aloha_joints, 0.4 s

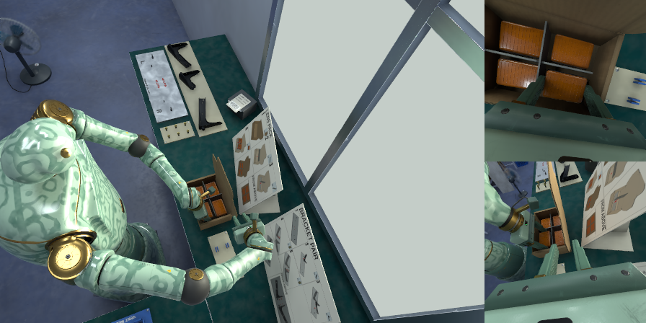R joints 91 36 -125 58 -26 68 -127, 555 -194 999, 1 79 -61, 100 -1 0, 28. L joints 50 -3 -79 69 56 -95 -80, 454 -64 849, 31 0 -95, -1 -100 0, 75. Torso joints 423. Base. Camera 309 -537 2177, 26 42 -87, 92 -38 9
[0.865, -0.055, -1.375, 1.201, 0.969, -1.653, -1.397, 0.69, 1.581, 0.631, -2.186, 1.020, -0.460, 1.184, -2.215, 0.25, 0.423, 0.000, 0.000, 0.000]

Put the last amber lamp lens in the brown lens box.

[0.860, -0.070, -1.387, 1.139, 0.942, -1.588, -1.435, 0.71, 1.580, 0.631, -2.185, 1.019, -0.460, 1.184, -2.215, 0.25, 0.423, 0.000, 0.000, 0.000]
